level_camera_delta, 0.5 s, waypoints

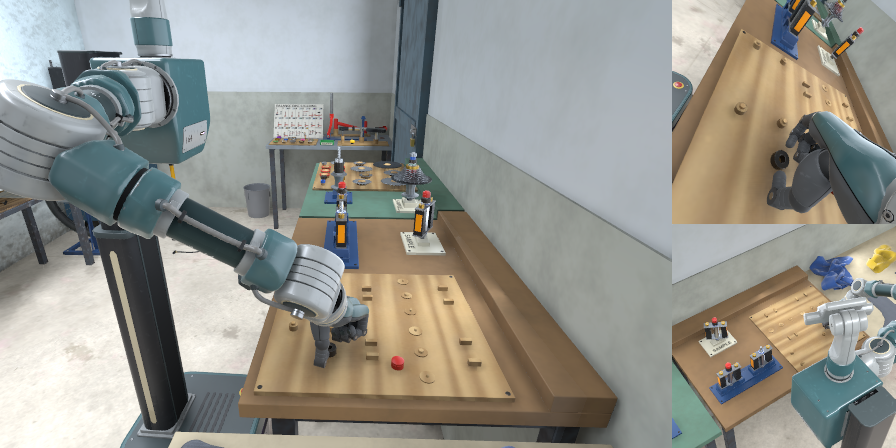R -5 435 504, 1 100 0, 36 -1 93, 21, tips 17 22 107, 17 72 108, 6 44 74, -10 40 66, -21 39 59. Base. Camera 440, 0 38 92, 100 -1 0

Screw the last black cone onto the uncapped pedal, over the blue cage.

R500506500500500500499t500500500i500500500m500500500r500500499l500500500 B500500500
